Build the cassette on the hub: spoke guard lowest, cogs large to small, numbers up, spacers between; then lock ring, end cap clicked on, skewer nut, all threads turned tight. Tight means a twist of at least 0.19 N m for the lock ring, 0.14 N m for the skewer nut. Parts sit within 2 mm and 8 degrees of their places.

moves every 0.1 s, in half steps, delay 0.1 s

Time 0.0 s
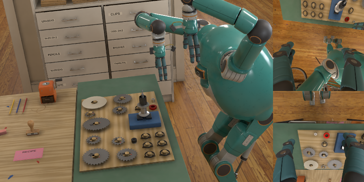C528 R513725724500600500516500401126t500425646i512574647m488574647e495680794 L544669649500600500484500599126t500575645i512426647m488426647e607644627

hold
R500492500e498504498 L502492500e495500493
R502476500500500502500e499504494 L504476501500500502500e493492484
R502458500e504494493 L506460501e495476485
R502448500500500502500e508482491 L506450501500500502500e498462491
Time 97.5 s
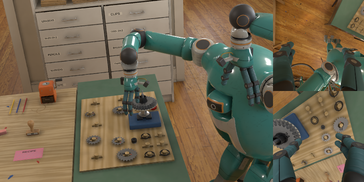C528 R480726645500600498465498406091t500445645i512553647m488554647e489677719 L568654535500600500458500591126t500575645i512426647m488426647e635629528

R474578409500568500500
R475584413500568502500
R476588421500566502500
R479586432500560502500e496542432
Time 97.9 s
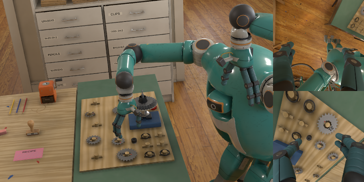C528 R474745622499600500419499442091t500445645i512553647m488554647e482688698 L568654535500600500458500591126t500575645i512426647m488426647e635629528

R485574454498540502500
R491556474498518502500
R496538491498506502500
R498522498
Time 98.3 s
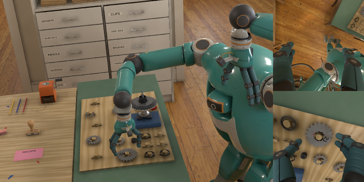C528 R471759612499600500407499464091t500445645i512553647m488554647e482696686 L568654535500600500458500591126t500575645i512426647m488426647e635629528

hold
hold
hold
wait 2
R498506502
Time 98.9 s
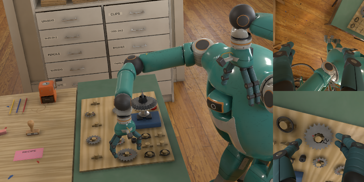C528 R471761612498600499407498464091t500445645i512553647m488554647e482698686 L568654535500600500458500591126t500575645i512426647m488426647e635629528

R498512502502498500500
R500514502
R500514500
R500512500
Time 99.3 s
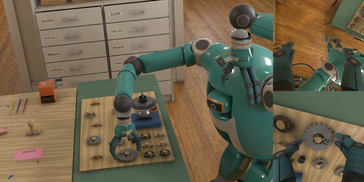C528 R470763613498600500407498463091t500445645i512553647m488554647e482699686 L568654535500600500458500591126t500575645i512426647m488426647e635629528

R502510500
hold
hold
Rt500503500i500497500m500497500
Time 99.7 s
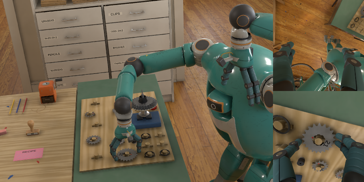C528 R471765613498600500407498463089t500446645i512552646m488553647e483700686 L568654535500600500458500591126t500575645i512426647m488426647e635629528

Rt500505500m500498500
Rt500503500m500497500
Rt500502500m500499500
Rt500505500i500496500m500496500
Rt500503500i500495500m500495500
Ri500495500
Rt500498500i500499500m500499500
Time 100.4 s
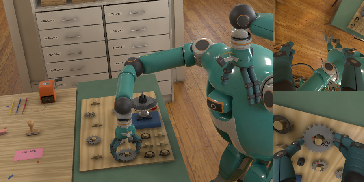C528 R471765613498600500407498463081t500451645i512549646m488549647e483700686 L568654535500600500458500591126t500575645i512426647m488426647e635629528

Rt500503500i500497500m500498500
Rt500507500i500495500m500496500
Rt500508500m500495500
Rt500509500i500493500m500493500
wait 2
R500484500i500493500
R500462502500496500500
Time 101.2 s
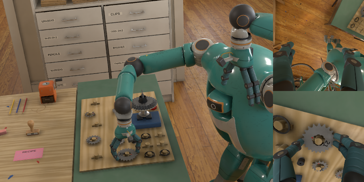C528 R471765613498600500407498463079t500452645i512548646m488547647e483700686 L568654535500600500458500591126t500575645i512426647m488426647e635629528

R502432511500480500500
R507408526500462500500
R514400548500444500500
R520402570500432498500e505440573
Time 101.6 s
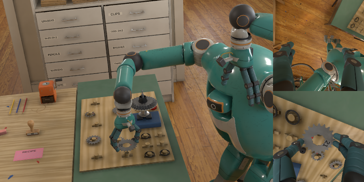C528 R471751616498600499414498449079t500451646i512547646m488547647e482693690 L568654535500600500458500591126t500575645i512426647m488426647e635629528

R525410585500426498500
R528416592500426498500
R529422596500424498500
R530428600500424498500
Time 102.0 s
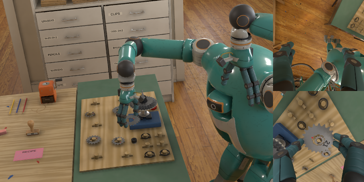C528 R477731633499600498453498412079t500451646i512547646m488547647e485681708 L568654535500600500458500591126t500575645i512426647m488426647e635629528

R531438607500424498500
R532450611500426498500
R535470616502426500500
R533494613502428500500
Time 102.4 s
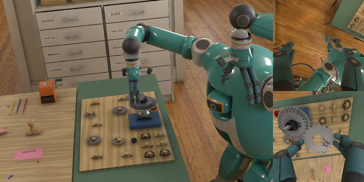C528 R484717656500600497509497400079t500451646i512547646m488547647e496672730 L568654535500600500458500591126t500575645i512426647m488426647e635629528

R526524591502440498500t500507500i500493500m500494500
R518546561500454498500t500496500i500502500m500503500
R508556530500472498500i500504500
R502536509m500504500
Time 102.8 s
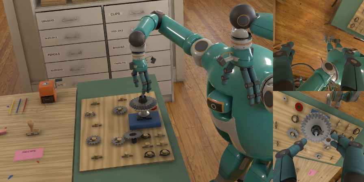C528 R491721676501600498552498415065t500459646i512541646m488541647e515665747 L568654535500600500458500591126t500575645i512426647m488426647e635629528

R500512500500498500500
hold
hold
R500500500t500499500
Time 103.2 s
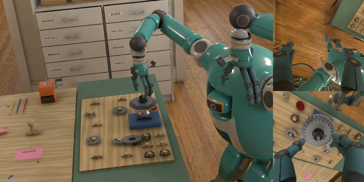C528 R491726677501600498556498417073t500454645i512545646m488545647e516665748 L568654535500600500458500591126t500575645i512426647m488426647e635629528

Rt500494501i500506501m500506501
Rt500487503i500511502m500514502
Rt500476501i500523501m500524500
Rt500479500i500523500m500523499
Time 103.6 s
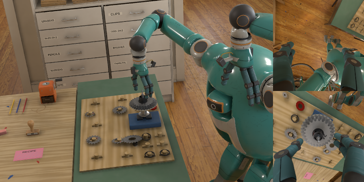C528 R491726677501600498556498417091t500445648i512553648m488554648e516665748 L568654535500600500458500591126t500575645i512426647m488426647e635629528

Ri500517498
Rt500494499
Rt500496498i500503499
Rt500496499m500501500
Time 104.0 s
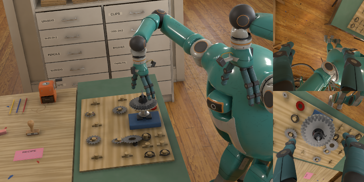C528 R491726677501600498556498417126t500427647i512573647m488573647e516665748 L568654535500600500458500591126t500575645i512426647m488426647e635629528

R500498500t500504499i500494500m500495500
R500492500t500512500i500488500m500488500
R500484500i500488500
R500472500t500509499i500489499m500490499
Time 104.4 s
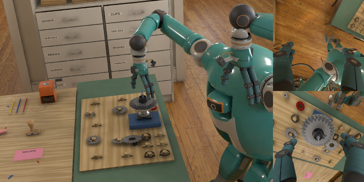C528 R491725677501600498556498417115t500433646i512565647m488565647e516665748 L568654535500600500458500591126t500575645i512426647m488426647e635629528

R500466498t500507499i500489499m500490499
R499470496500502500500t500506500i500489500m500489500
R494474489500506500500t500506500i500487500m500488500
R489480473500512500500t500507500i500487495m500488498
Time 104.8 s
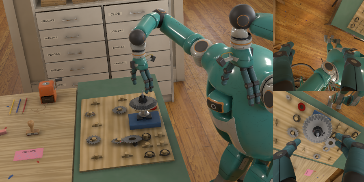C528 R491718676501600498555498417093t500442646i512552646m488553647e516664747 L568654535500600500458500591126t500575645i512426647m488426647e635629528

R484486458500518500500t500508500i500488492m500488494
R477490444500524500500t500508500i500487485m500487488
R475494435502528498500t500509498i500488488m500488486
R474498431502530500500t500509495i500496494m500490490
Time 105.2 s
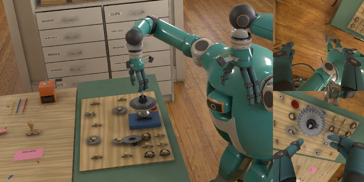C528 R486715666501600498542498409067t500451646i512534635m488536638e505669740 L568654535500600500458500591126t500575645i512426647m488426647e635629528

R474502431500530500500t500510491i500497498m500497495
R475512435500530500500t500510487i500498499m500497498
R476524440500530500500t500511488
R477538444498530502500t500506497i500500499m500497499
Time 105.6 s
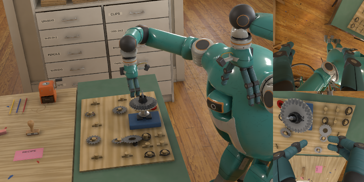C528 R480716652501600499519499402048t500464634i512529631m488529631e493675725 L568654535500600500458500591126t500575645i512426647m488426647e635629528

R480550451498530502500t500495504i500499500m500499500
R484558460496530499500t500498501
R487564467492530498500t500502496e493526486
R489568473490530498500t500506495
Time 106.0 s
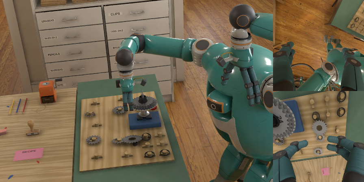C528 R476728641501600496496496400046t500465633i512528631m488528630e488681716 L568654535500600500458500591126t500575645i512426647m488426647e635629528

R490570478490530498500t500500499
R492572482491530496500t500501500i500498500m500498500
R493570486491528496500t500502499i500500499m500500501
R496566491491524496500t500503499i500501500m500501500
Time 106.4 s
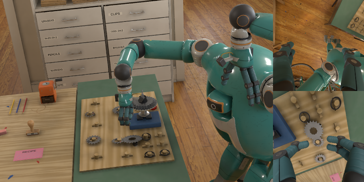C528 R474743636502599489473490404042t500468630i512527631m488527630e487689715 L568654535500600500458500591126t500575645i512426647m488426647e635629528

R497558493491518496500i500501500m500501500
R497546493492510498500
R499534496492504498500
R498524498
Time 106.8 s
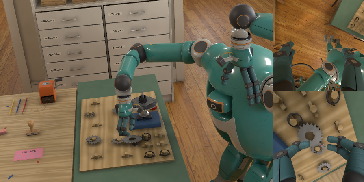C528 R473755634503598483462485409040t500471630i512528630m488528631e488696716 L568654535500600500458500591126t500575645i512426647m488426647e635629528

R498516500496500499500
R500512500
R500506500
R500502500
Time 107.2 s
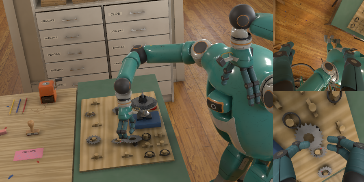C528 R473759634504598480461483409040t500471630i512528630m488528631e489698717 L568654535500600500458500591126t500575645i512426647m488426647e635629528

hold
hold
R500500500
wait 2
R500506498497500504500
R502512498495502505500
R502516498495502503500
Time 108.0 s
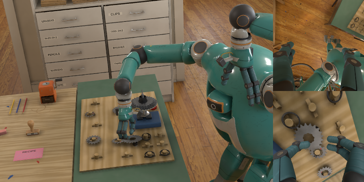C528 R473759634503598480462482409040t500471630i512528630m488528631e489698718 L568654535500600500458500591126t500575645i512426647m488426647e635629528

R501518496
R499518496
R499514496
R500510498e499498496
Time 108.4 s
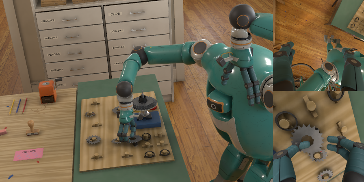C528 R473763633501597477461480410040t500471630i512528630m488528631e490701718 L568654535500600500458500591126t500575645i512426647m488426647e635629528

R502508498
hold
hold
Rt500504500i500496500m500496500
